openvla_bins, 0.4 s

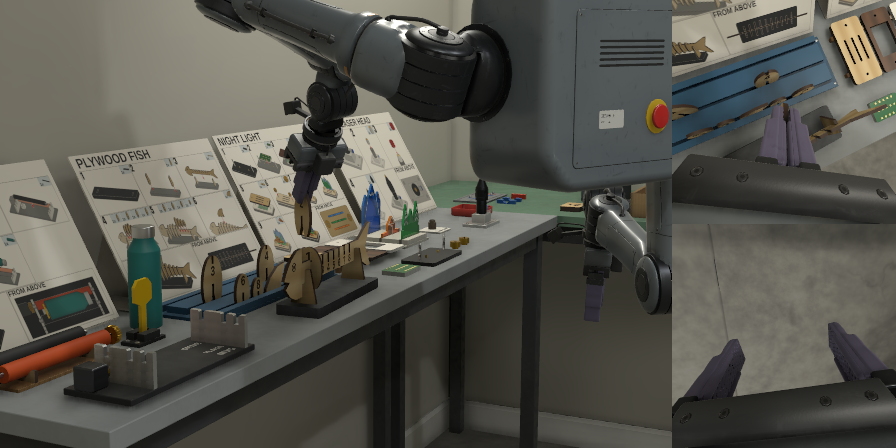R 499 160 2152, -4 97 24, 28 -22 93, 94. L -61 -55 2010, -26 75 60, 86 -10 50, 5. Base. Camera 1321, -1 -99 -16

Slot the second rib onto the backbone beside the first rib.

128 128 128 128 128 128 255 142 136 80 128 37 113 1 128 128 128
